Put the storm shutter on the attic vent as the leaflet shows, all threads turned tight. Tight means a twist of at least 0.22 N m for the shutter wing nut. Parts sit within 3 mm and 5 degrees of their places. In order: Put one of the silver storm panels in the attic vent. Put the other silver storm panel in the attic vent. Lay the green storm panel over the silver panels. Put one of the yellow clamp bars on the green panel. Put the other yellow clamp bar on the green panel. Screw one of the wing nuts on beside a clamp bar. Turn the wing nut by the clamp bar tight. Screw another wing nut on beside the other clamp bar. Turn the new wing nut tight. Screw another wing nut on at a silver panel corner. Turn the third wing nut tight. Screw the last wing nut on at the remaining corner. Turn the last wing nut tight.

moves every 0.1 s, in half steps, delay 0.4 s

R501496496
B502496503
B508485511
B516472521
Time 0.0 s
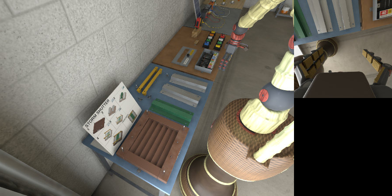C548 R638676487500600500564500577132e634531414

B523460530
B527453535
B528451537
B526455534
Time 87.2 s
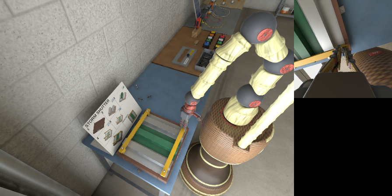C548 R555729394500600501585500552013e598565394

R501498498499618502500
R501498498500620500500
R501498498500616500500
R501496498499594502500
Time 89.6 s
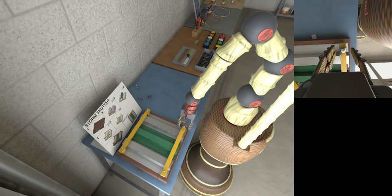C548 R555729394499600500595501468057e599565394

R504496502500388500500
R502498501500386500500
R502498501500388500500
R502498501500388500500
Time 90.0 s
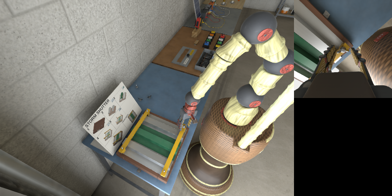C548 R555729394500600500588500548057e598565394

R502498501500388500500
R504498502500388500500
R502496501500388500500
R502496501500388500500
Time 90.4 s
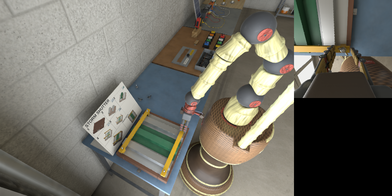C548 R555729394500600500525500597057e598565394

R502498501500388500500
R502498501500386500500
R502498501500386500500
R502496501500388500500
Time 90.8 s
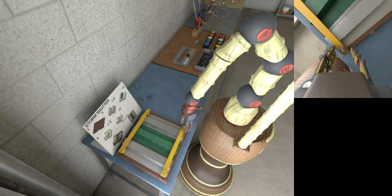C548 R555729394500600500446500584057e598565394

R503496499500388500500
R503496499500388500500
R503498499499388502460
R502498501499388502460
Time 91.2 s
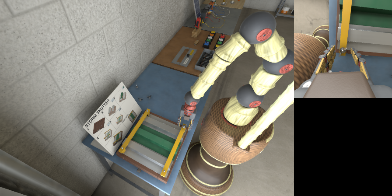C548 R555729394500600500402500517057e598565394

R504498502500390500460
R504496500500400500500
R504496500500414500460
R502496501500436500463
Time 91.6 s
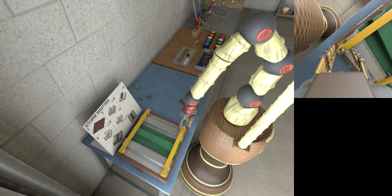C548 R555729393500600500420500440057e598565394

R502498501500456500500
R500498500499482502500
R498496499499504502500
R501498498500524500500
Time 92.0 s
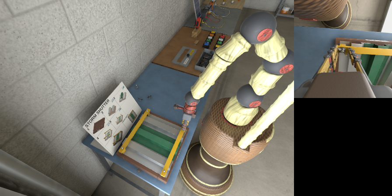C548 R556729394500600500471500404031e598565394

R501498498500538500500
R501498498500554500500
R500498500499572502500
R502498501499594502500
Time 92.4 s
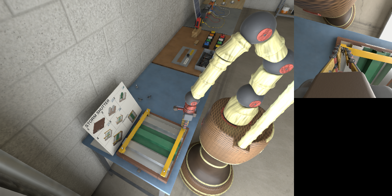C548 R555729394500600500473500404013e598565394

R502498501500612500500
R502498501500620500500
R502498501500622500500
R502498501500620500500
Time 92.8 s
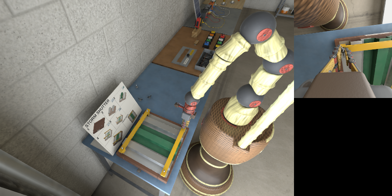C548 R555729394500600500430500428013e598565394

R502498501500620500500
R502498501500620500500
R504498500500620500500
R504498500500620500500
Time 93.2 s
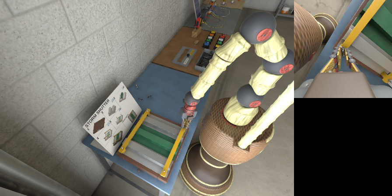C548 R555729394500600500400500508013e598565394

R504498500500620500500
R504498500500620500500
R504498500500618500500
R504498500499618502500
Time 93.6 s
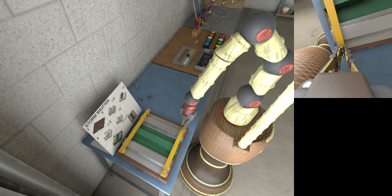C548 R555729394500600500442500581013e598565394

R505498498499620502500
R505498498500620500500
R503498497498620499500
R503498497497620501500
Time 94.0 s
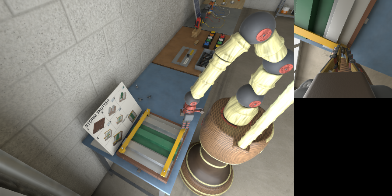C548 R555729394500600501524500597013e598565394

R503498497499620502500
R503498497500620500500
R503498497500620500500
R503498497499620502500
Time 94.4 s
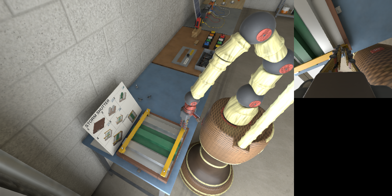C548 R555729394500600500590500544013e598565394

R503498499499618502500
R501498498499618502500
R501498498500616500500
R501498498500596500500
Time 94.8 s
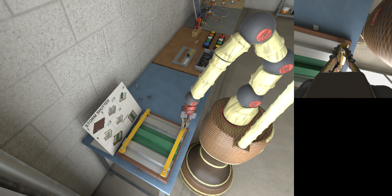C548 R555730394500600501591500459013e598565394

R501496498499568502500
R503496499499536502500
hold
R503496499500502500500
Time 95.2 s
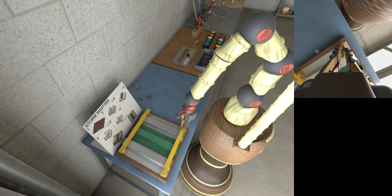C548 R555730394501600500534500406013e598565394

hold
hold
R503496499500494500540
R503496499500490500540
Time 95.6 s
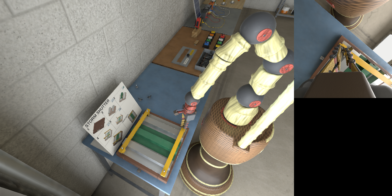C548 R555730394500600500518500402013e598565394

R503496499500486500540
R503496499500480500540
R502498501500470500540
R502498501497460501500
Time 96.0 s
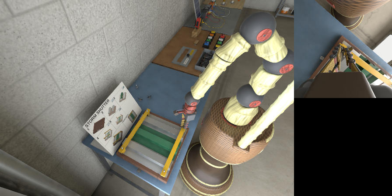C548 R555730394500600501521500402013e598565394

R504498502497444501500
R504496502500430500500
R504496502500416500500
R502496501500408500500
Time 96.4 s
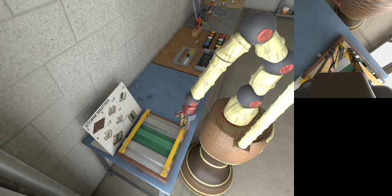C548 R555730393500600500541500409043e598565394

R504498502500404500500
R504498502500402500500
R504498502500402500500
R502496501500404500500
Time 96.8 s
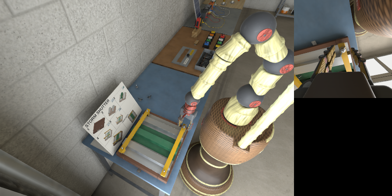C548 R555729394500600500584500446058e598565394

R502496501500404500500
R502498501500402500460
R504498502500402500460
R501498503500404500460
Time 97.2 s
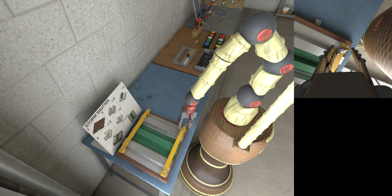C548 R555730394500600500599500514058e598565394

R501496503500410500500
R502496501500418500500
R502498501500436500460
R502498501500456500466
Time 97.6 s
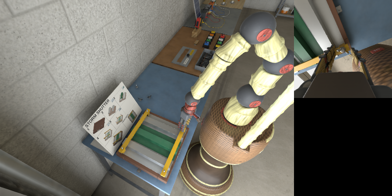C548 R555730394500600500566500576057e598565394

R504498502500482500500
R504496500500504500500
R506498501500524500500
R504496500499538502500
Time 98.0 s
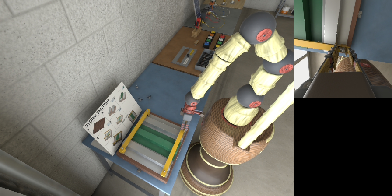C548 R555730394500600500523500597027e597565394

R504496500499554502500
R504496500500572500500
R503496499498594499500
R503496497498612499500
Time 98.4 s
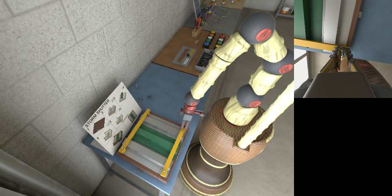C548 R555730394500600501535500594013e598565394

R503496497499622502500
R503496497499624502500
R503496497499622502500
R503496497500618500500
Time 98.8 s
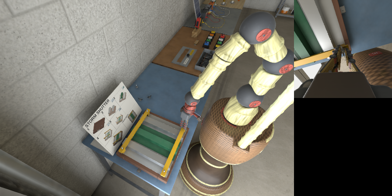C548 R555730394500600500584500555013e598565394

R503496499500598500500
R503496499500572500500
R504496500499540502500
hold
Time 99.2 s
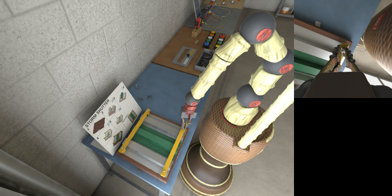C548 R555730394500600501596500472013e598565394

R507498499499506502500
R507498499500506500494
hold
R507498499500504500500
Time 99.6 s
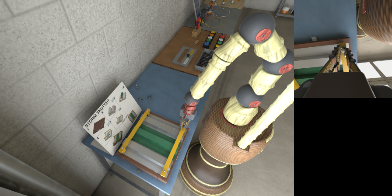C548 R555730394500600500583500444015e598565394

hold
R507498499500504500518
hold
hold
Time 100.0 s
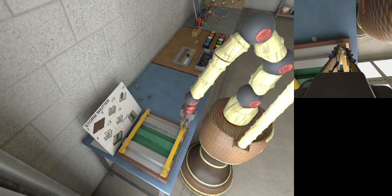C548 R555730394500600500582500443015e598565394

hold
hold
hold
hold
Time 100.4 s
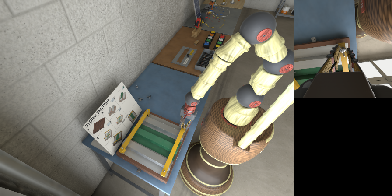C548 R556730393500600500581500442033e598565394

R510474511500480500500
R517452522500458500500
R510444541499438502500
R496452559500426500500
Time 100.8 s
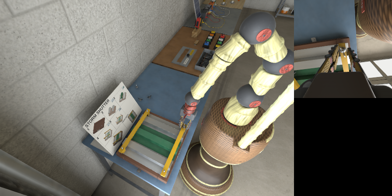C548 R555730394500600500581500442034e598565394

R475468574501420498500
R457482584501418498500
R445498592501416498500
R437510597502416501500
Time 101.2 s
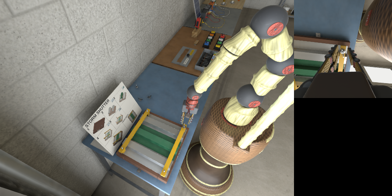C548 R557720401499600500598501479034e608560397

R430520603502418501500
R424526607502418501500
R421530608504418502500
R419532607504418502500
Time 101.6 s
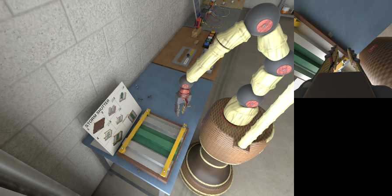C548 R546719420500600499592500538034e600562404

R419530607501420503500
R419530607501420503500
R421530608503420503500
R420530605504418502500
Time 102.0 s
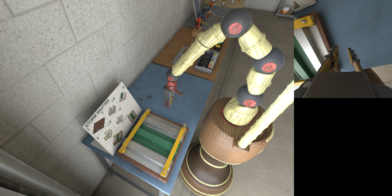C548 R529725442501600499555500584034e584571417

R420530605504420502500
R424530600501424503500
R439524582501438503500
R455516559503454503500
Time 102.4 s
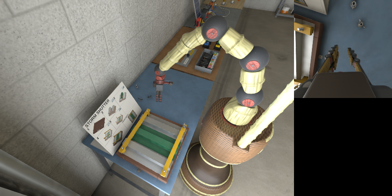C548 R512732464501600499499501600034e571583430

R478508530503476503500
R493500510
R502498501502500501500
hold
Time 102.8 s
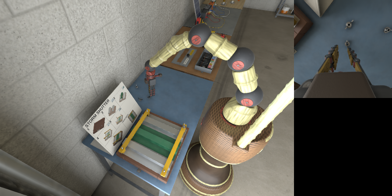C548 R499737481501600499455501589034e563595440

hold
hold
hold
R501514498
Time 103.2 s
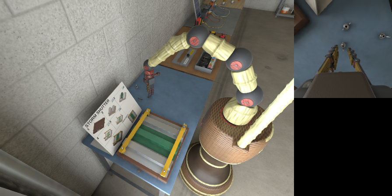C548 R498738483500600500452500588034e562596441

R499532497500498500500
R499540497
R500536500500498500466
R502530501
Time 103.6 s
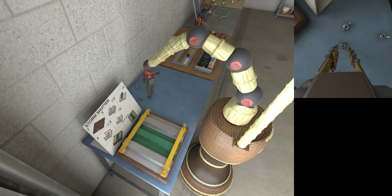C548 R497739483500600500452500588034e562597441

R504526500
R502514501
hold
hold
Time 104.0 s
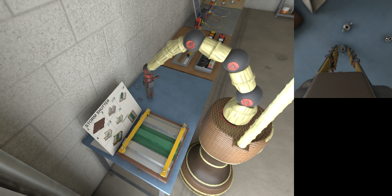C548 R497748483501600500451501587033e559603443

hold
hold
hold
R502472494499498502500
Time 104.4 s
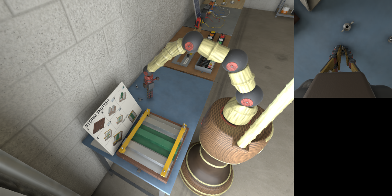C548 R497750483500600500451500587013e558604443

R501446483499496502500
R497422457500486500500
R497418427501476498500
R492424403501470498500
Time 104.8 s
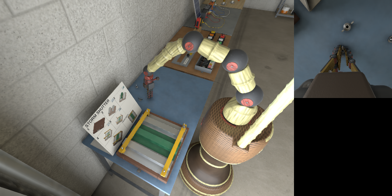C548 R497749482500600500451500587012e559603443

R490436387498466499500
R489446380498462499500
R490450381498460499500
R491454383498462499500
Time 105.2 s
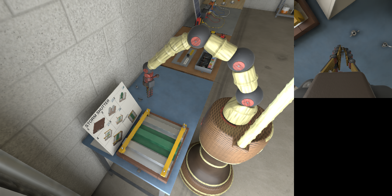C548 R496733469500600501438499579012e563590432

R492456388498464499500
R494464408498470499500
R495472435498478499500
R499486467497488501500
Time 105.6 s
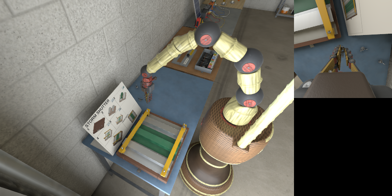C548 R493722444500600501419499559012e566581418

R500492489497496501500
hold
hold
R504508502
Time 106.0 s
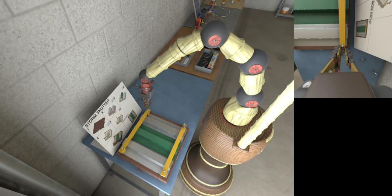C548 R492717429500600501411499545012e568577410

R503520503
R504526506
R504522506
R504518502500500500500
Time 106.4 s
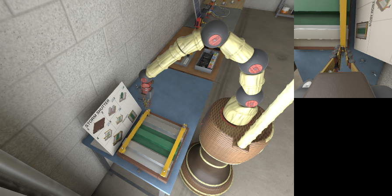C548 R492717429500600500411500545012e568578410

R504514500
R503512499
R502508501
R502508501
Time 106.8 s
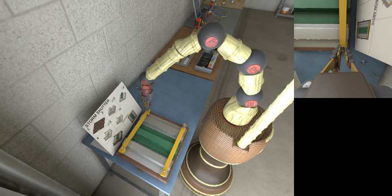C548 R492723430500600500411500545012e565581411

R504506502
hold
R502498501
hold
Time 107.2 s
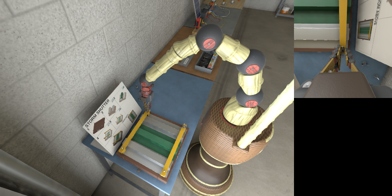C548 R492726430500600500411500545012e564582412

hold
R504502502
R504506502500502500500
R502508501500512500500
R503506499500526500500
R502502501500548500500
